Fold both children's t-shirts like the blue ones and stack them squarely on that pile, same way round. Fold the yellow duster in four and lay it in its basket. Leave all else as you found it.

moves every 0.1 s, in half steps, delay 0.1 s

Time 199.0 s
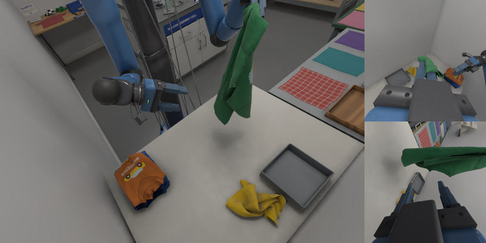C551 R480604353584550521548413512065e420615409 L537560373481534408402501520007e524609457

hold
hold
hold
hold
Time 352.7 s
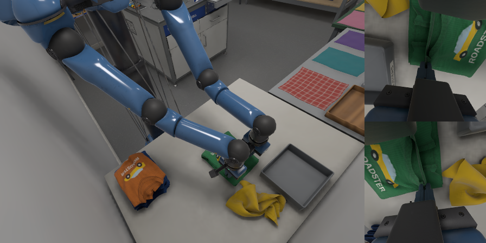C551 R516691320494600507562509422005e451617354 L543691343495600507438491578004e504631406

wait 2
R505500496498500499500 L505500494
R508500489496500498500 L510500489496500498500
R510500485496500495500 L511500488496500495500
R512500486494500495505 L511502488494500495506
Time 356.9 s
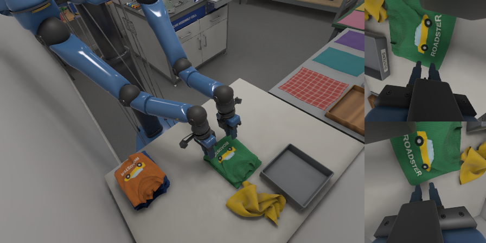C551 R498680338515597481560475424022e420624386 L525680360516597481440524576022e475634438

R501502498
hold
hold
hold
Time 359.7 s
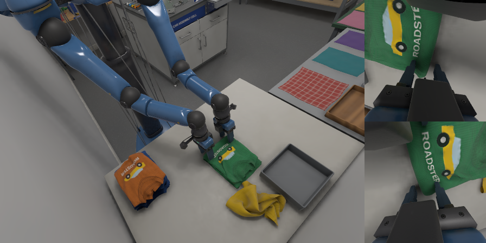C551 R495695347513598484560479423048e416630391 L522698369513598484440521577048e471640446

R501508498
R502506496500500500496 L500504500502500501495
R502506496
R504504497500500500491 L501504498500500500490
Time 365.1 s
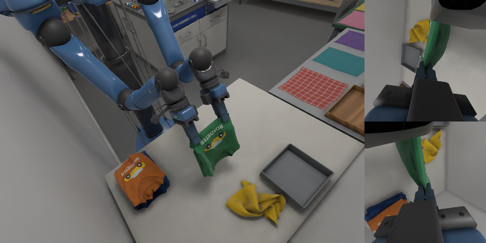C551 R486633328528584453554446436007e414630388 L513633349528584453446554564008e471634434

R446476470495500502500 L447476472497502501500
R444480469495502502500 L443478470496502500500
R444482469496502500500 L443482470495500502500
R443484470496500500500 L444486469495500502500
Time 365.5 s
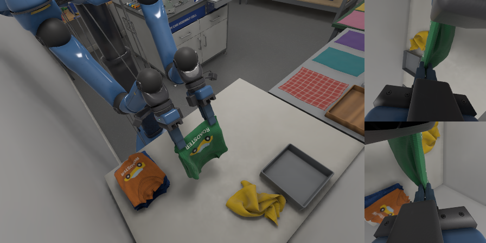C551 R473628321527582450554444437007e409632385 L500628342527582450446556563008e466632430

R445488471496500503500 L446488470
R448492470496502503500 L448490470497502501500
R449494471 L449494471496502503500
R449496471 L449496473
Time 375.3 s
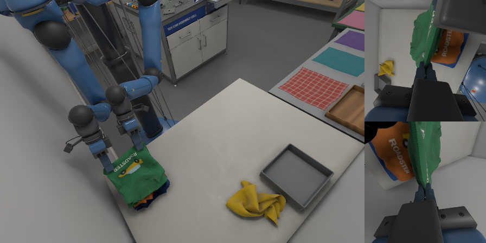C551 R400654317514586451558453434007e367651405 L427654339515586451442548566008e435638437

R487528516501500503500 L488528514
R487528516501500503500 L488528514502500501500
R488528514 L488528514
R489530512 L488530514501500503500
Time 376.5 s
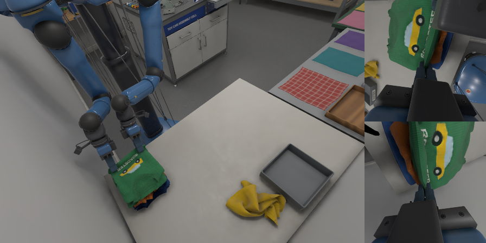C551 R393672325512587452559455433007e360652422 L420672346512588454441544568008e436643447

R500500500
L500498500
hold
hold
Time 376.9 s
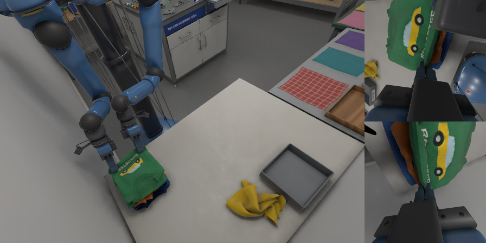C551 R393672325512587452559456433007e360652422 L420672346512588454441544568008e436643447

hold
L500498500
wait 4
R495504504505502503516 L496506507503502504515
R490510511511502506526 L491510513507502508526
R487508516510502507500 L487508516509502509500
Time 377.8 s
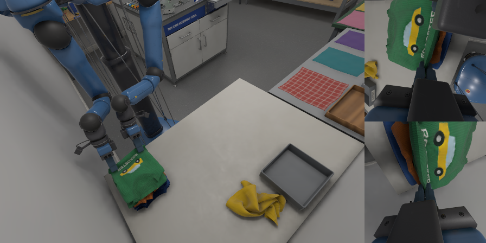C551 R393672326511588454559457432007e360652422 L420672347511588454441543568008e436644447

R486502518509502509500 L487502516507502508500
R489494517508500506500 L489496517508500506500
R493486514506500505500 L492488516506500505500
R497482510 L496482512
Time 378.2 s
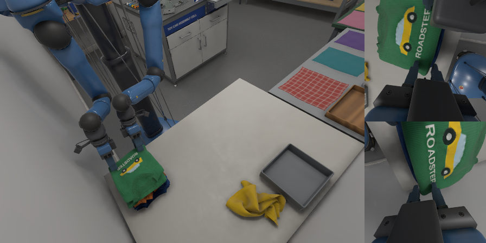C551 R390673329506592460561465429033e361652421 L417673351505591460439535571034e436644447

R503480508 L503480508
R503478508 L503478506
R503478506 L503476506
R505478503 L504476505
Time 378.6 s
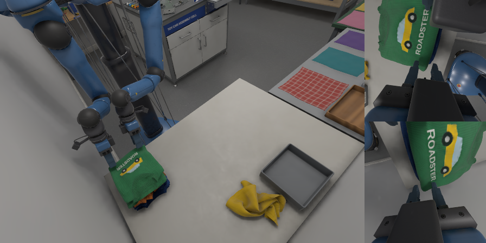C551 R390669331504592461561467428033e361652420 L417669353504592461439533572034e436644447

R506478501499500497500 L508478502
R508476502 L508478502499500497500
R510478503498500499500 L508478502
R510480503498500499500 L511480501498500499500
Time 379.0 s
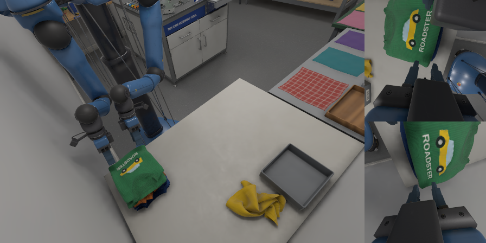C551 R392664332505592461561466428033e362652417 L418664353505592460439534572034e436643446

R511482501 L513482500498498499500
R513484500499500497500 L513484500497498496500
R516484499497498496500 L513484500
R519484499497498496500 L516486499499500497500
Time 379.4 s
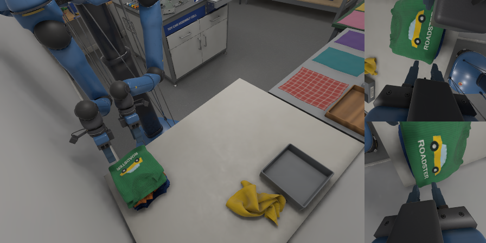C551 R394660332506591460560464428033e363652415 L421659353506591459439536571034e437643446

R519486499 L519486499497500496500
R520488497499500497500 L522488498
R522490498497500496500 L522490498499500497500
R514494498 L513494498
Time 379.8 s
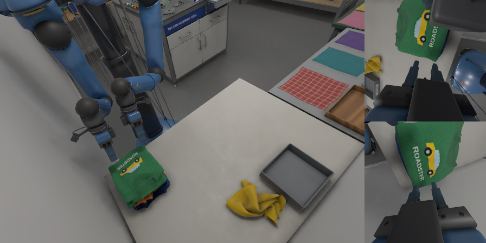C551 R398657332508591458560462429033e364652413 L425657353508590458440538570034e437643445

hold
L500500500
hold
hold
hold
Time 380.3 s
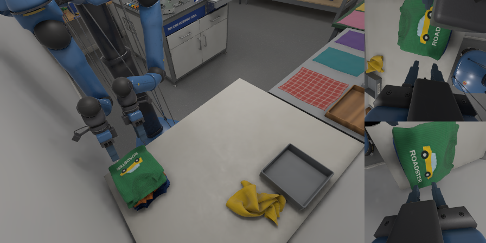C551 R400656331509590458560461430033e365652412 L427656353509590457440539570034e438643445

B501501500
B506504500
B512508500
B519512500
B524515501
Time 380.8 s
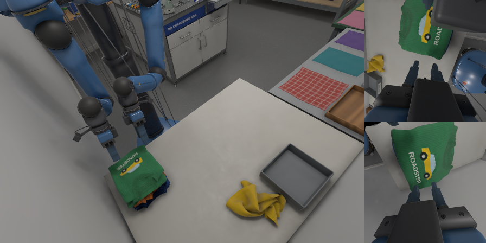C551 R402656331510590457559461430033e368652411 L429656352509590457441539570034e441643444

B529518501
B533520501
B535522501
B536523501
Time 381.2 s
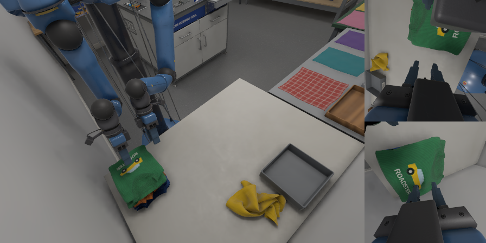C551 R417656325509590458560461430033e382652406 L444656347509590457440539570034e455643439

B536523500
B535522500
B533521501
B530518501
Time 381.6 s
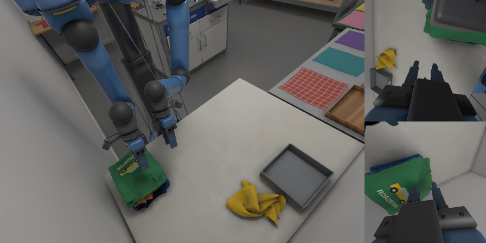C551 R436656319509590458560461430033e400652399 L462656340509590457440539570034e473643433

B526516501
B521513500
B516510500
B509506500
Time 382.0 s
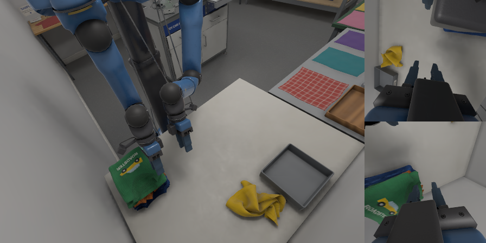C551 R449656314509590458560461430033e413652395 L476656335509590458440539570034e486643428

hold
hold
hold
hold
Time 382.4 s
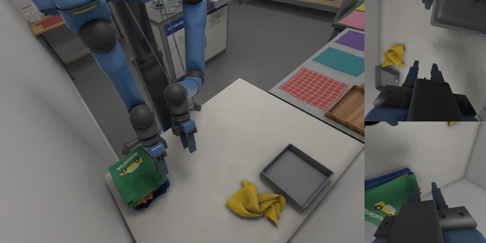C551 R452656313509590458560461430033e416652394 L479656335509590457440539570034e489643427

hold
hold
hold
hold
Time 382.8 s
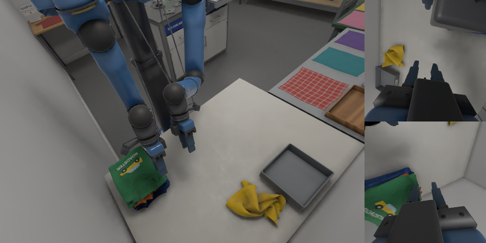C551 R452656313509590458560461430033e416652394 L478656335509590457440539570034e488643427

hold
R509500500502504496500 L506498505500498500500
R524500501505510496503 L517498511499496502503
R538500502507516495500 L528498519498494504500
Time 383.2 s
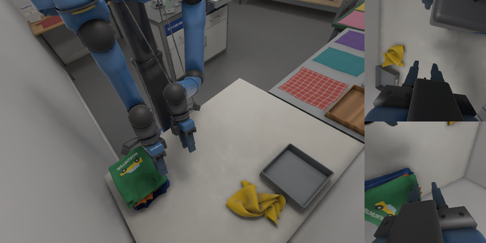C551 R452656313510590458559461429033e416652393 L479656335509590457440539569034e489643428

R546502502509520491504 L534498525500490504500
R550504504510522489500 L538498527500490504500
R551504502510524489500 L540496528498490504500
R551506502511524488500 L539496529498488504500
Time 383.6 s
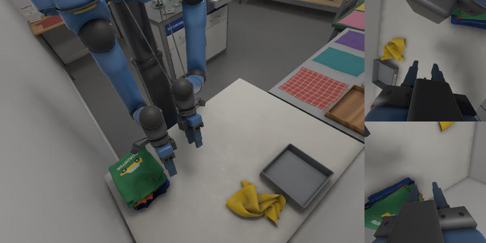C551 R462657313510592462545462419037e420651388 L486655340509590457434537565037e492645432

R551508502511524488503 L538496531500488504503
R553510503511524488500 L540498532500490504500
R553512503511524488500 L541498530499490506500
R551512502510524489500 L541500530498488504500
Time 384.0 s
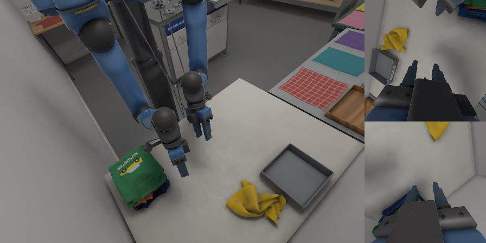C551 R474658314512594468525466409040e426650383 L495655347510590457428536559040e495647437

R548512503510524489503 L538498531498488504503
R548512503511524488500 L537498533500490504500
R548512503509524487500 L540498532500490504500
R546514502509524487500 L540500532500488504500
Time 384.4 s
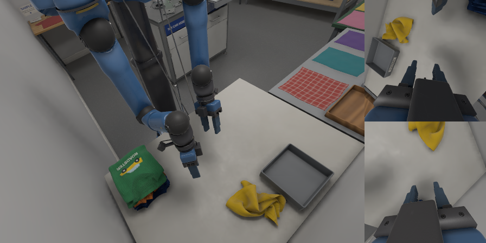C551 R485661314514595473505472404043e431648379 L504654353510590457421533552043e498649443

R546514502510524489503 L540500532497490505503
R546516502511526492500 L539500534495492504500
R546516502509526496500 L539500534494496503500
R546518503507526499500 L539500534492498503500
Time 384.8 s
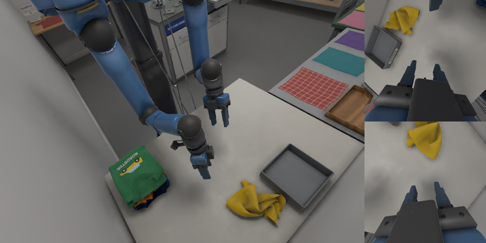C551 R495665314517596477484480403046e435646377 L513654360509589456416531545046e500650449

R544520503509528500503 L541502535490498502503
R544524503509528500500 L541502535489498503500
R542526502509526500500 L538502536491498504500
R542526502509526500500 L538502536492498503500
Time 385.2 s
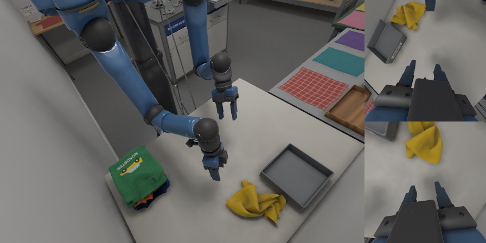C551 R506670314512597481463486408049e442643374 L522655368508586450415532542049e500652459

R542528502509528500503 L538502536492498503503
R542532502507528499500 L538504536491498504500
R540532501507526499500 L538504536489498503500
R540534501510526498500 L539504538490498502500
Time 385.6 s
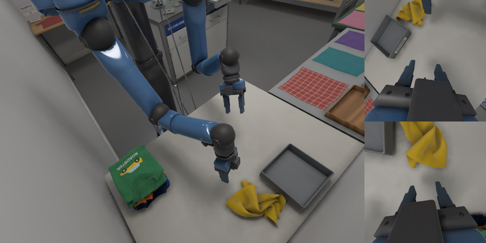C551 R515677314509598485444492417052e449639371 L531655376506583444413532539052e497652467

R539534502510528498503 L537504537492498503500
R537534503509526500500 L536504535492498503500
R533532501506522501500 L533504533492498503503
R525524500504518500500 L525504526494498503500
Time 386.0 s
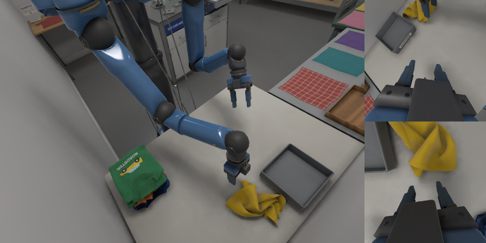C551 R524685314506599491428498430055e456634367 L540656384504579439412532535052e493652472

R518516500505514498500 L518502518
R509510500 L509500509498500499500
R503502499500502500500
hold
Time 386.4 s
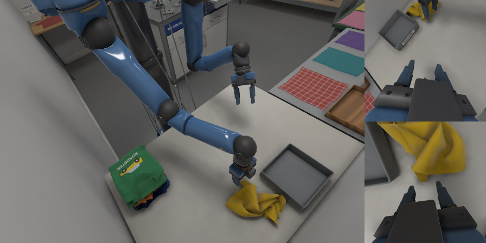C551 R528689314505600493422500438055e460631365 L544657388504577436411532533055e491651472

hold
hold
hold
hold
R503506499500500500495
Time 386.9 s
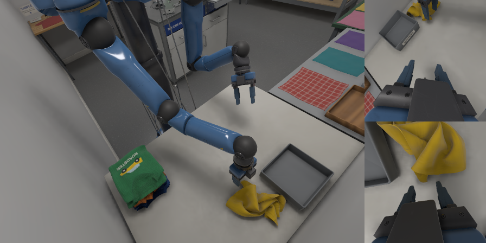C551 R528689314505600493421500438055e460631365 L544657388504577436412533533055e490651472

R505512498502500501490
R506512497
R506512497502500501485
R506512497504500502500
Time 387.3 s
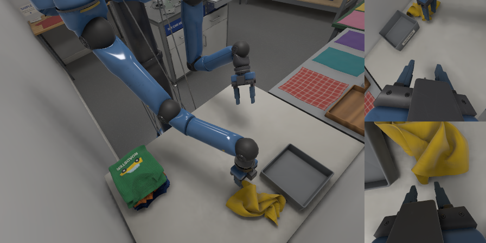C551 R529691313505600494421500438041e462629364 L544657388504577436412533533055e490651472

R506512497
hold
hold
hold
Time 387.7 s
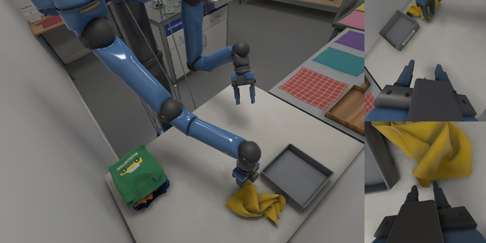C551 R531693313504600496421500438040e464627362 L544657388504577436412533533055e490651472

hold
R500506500
R500516500
R500516500
R500512500
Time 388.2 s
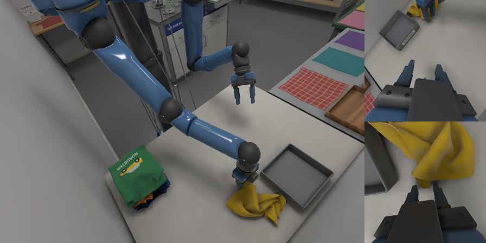C551 R531696313504600496421500438040e464627362 L544657388504577436412533533055e490651472

R499508502
R499500502
R500498500
R500502500
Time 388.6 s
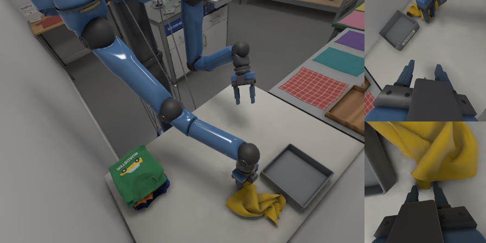C551 R530697313504600496421500438040e464627362 L544657388504577436412533533055e490651472

hold
R500502500
R500502500500500500495
hold
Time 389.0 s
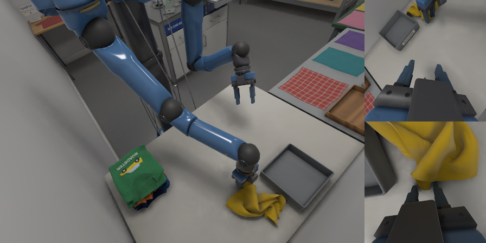C551 R531698313504600496421500438040e464627362 L544657388504577436412533533055e490651472

R500502500
hold
hold
R500500500
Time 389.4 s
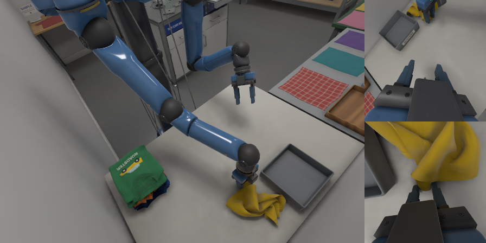C551 R531698313504600496421500438035e464626362 L544657388504577436412533533055e490651472

R500502500500500500493
R500502500
hold
R500502500
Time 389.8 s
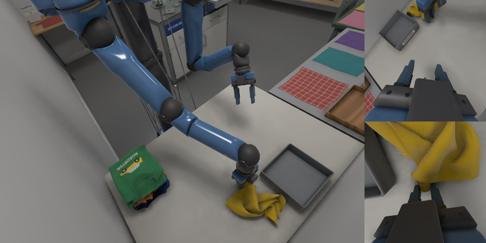C551 R531698313504600496421500438028e465626362 L544657388504577436412533533055e490651472

R500502500500500500496
hold
R500502500
hold
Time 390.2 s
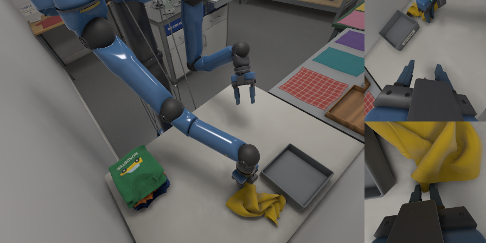C551 R531699313504600496421500438024e465626362 L544657388504577436412533533055e490651472

R500500500500500500494
R500500500
R500502500
R500502500
R500502500500500500496
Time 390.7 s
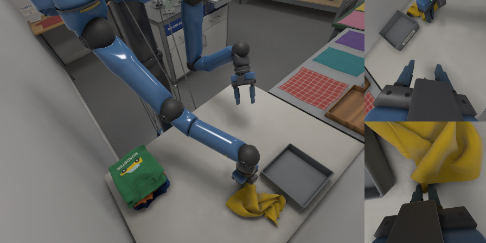C551 R531699313504600496421500438018e465626361 L544657388504577436412533533055e490651472

hold
R500504500
hold
R500502500500500500495
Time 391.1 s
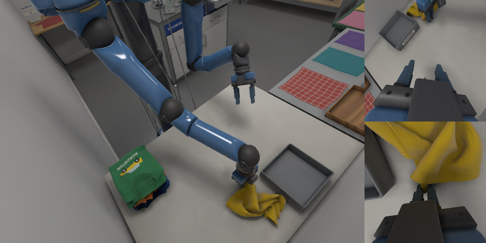C551 R530699313503600496421500438015e465626361 L544657388504577436412533533055e490651472

hold
hold
R500504500
R500504500500500500496
hold
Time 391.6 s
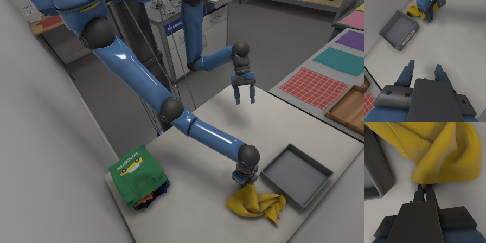C551 R530699313503600496421500438010e465626361 L544657388504577436412533533055e490651472

R500502500
hold
R499504502
R499504502
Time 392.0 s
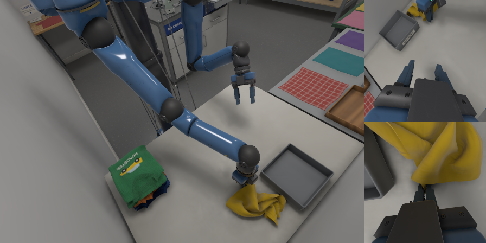C551 R531699313503600496421500438009e465625361 L544657388504577436412533533055e490651472

hold
hold
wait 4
R495490502497500496500
R487476502494498495500
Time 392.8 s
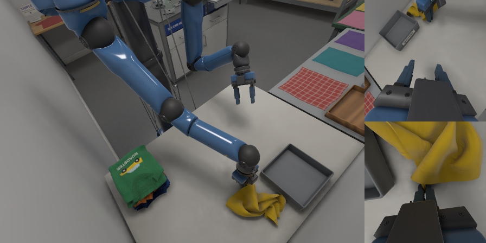C551 R531699313503600496421500438009e465626361 L544657388504577436412533533055e490651472

R483462502490498493500
R478450504489500490500
R475440505488500489500
R478436502486500488500
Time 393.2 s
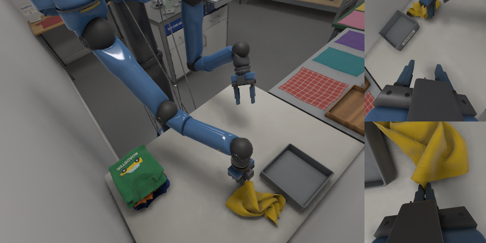C551 R527691313509599489422500438008e457634367 L544657388504577436412532533055e490651472

R479434501485500490500
R479434501487500491500
R480434499488500489500
R480434499488500489500
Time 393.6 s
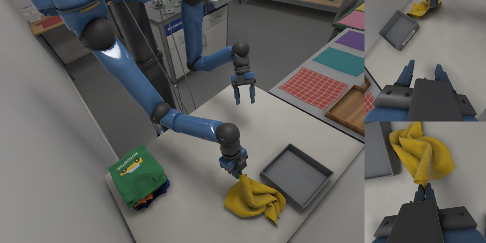C551 R522677314518596478422500437008e449640372 L544657388504577436412533533055e490651472

R482434500488500489500
R482432500486502488500
R486432502485502490500
R488432505487500491500
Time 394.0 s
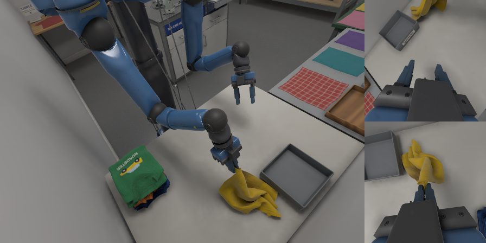C551 R518661314526591468422500438008e445643375 L544657388504577436412533533055e490651472

R489434508488500489500
R488434510486500488500
R490434511484500487500
R489434512484500487500
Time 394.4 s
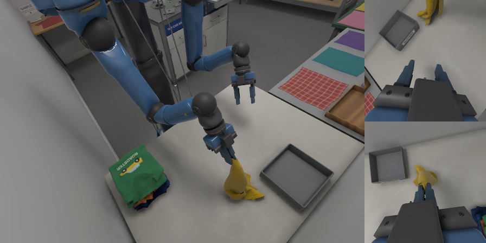C551 R515646315533585458422500438008e443644377 L544657388504577436412532533055e490651472

R488434514484500487500
R488432514484500487500
R490432515486500488500
R491434513486500488500
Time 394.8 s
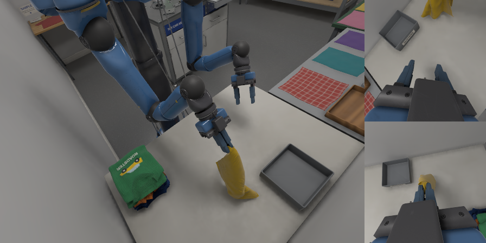C551 R513631319541575448422500438008e443645379 L544657388504577436412533533055e490651472

R493434510484500487500
R495432509484500487500
R497430510486500488500
R499432511486500488500
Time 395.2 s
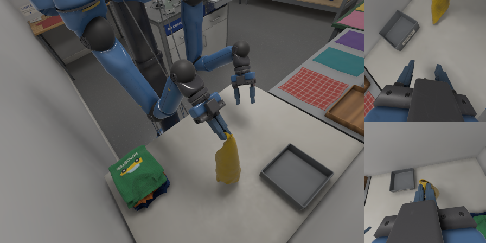C551 R511616321548564440422500438008e444644380 L544657388504577436412533533055e490651472

R502436510486500488500
R504442509487500491500
R503454506490500493500
R502466505494500495500
